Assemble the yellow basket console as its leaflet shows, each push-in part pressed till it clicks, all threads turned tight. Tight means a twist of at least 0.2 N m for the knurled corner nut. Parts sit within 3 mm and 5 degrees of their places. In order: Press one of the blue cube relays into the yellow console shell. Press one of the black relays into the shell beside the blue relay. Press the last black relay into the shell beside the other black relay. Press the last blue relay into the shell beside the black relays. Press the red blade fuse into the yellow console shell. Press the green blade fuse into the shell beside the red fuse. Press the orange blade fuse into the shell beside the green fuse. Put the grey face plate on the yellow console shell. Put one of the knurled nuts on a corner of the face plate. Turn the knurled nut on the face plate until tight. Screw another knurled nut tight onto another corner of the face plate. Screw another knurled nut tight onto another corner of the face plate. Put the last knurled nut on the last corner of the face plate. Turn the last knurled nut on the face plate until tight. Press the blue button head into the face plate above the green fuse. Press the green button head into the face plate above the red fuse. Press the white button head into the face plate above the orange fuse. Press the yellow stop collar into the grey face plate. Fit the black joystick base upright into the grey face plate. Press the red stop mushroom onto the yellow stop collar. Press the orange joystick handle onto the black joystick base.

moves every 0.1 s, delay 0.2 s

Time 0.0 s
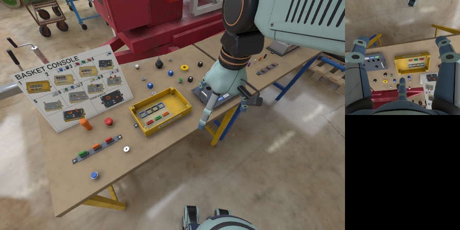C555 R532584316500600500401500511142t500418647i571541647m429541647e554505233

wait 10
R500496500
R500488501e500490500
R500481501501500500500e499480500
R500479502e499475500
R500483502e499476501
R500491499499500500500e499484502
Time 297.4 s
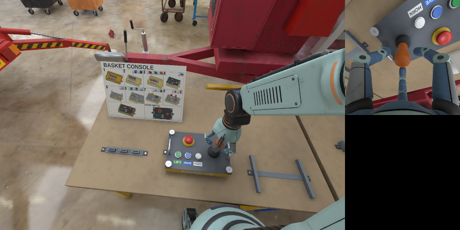C555 R548632309502600500459501591059t500462647i532519647m468519647e552507250

R545478478
R551489474
R552499474
R550507475
R539513480
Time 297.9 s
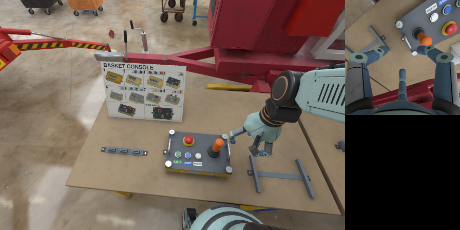C555 R567615300500600501459499591070t500457647i537521647m463521647e551504229

R527516486499500499500
R514511493
hold
hold
R500501500
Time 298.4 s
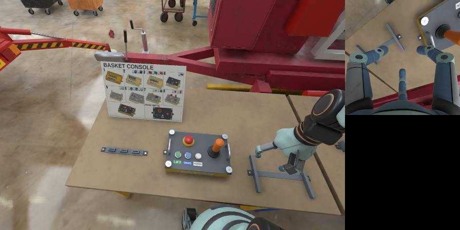C555 R585621290499600500459500591070t500457647i537521647m463521647e549504232

hold
hold
hold
hold
hold
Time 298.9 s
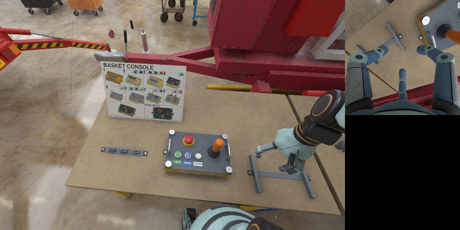C555 R585621290500600500459500591070t500457647i537521647m463521647e550504232

hold
hold
hold
hold
hold
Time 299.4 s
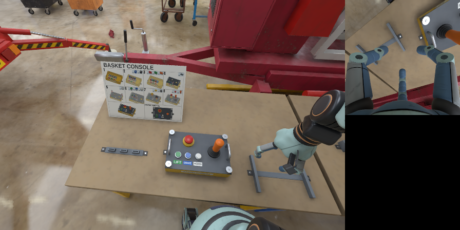C555 R585621290500600500459500591070t500457647i537521647m463521647e550504232

hold
hold
hold
hold
hold
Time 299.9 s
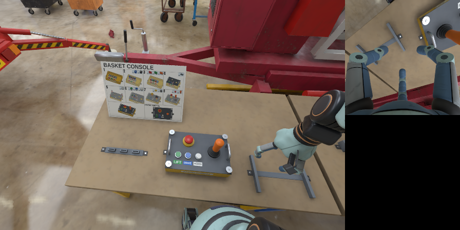C555 R585621290500600500459500591070t500457647i537521647m463521647e550504232

done
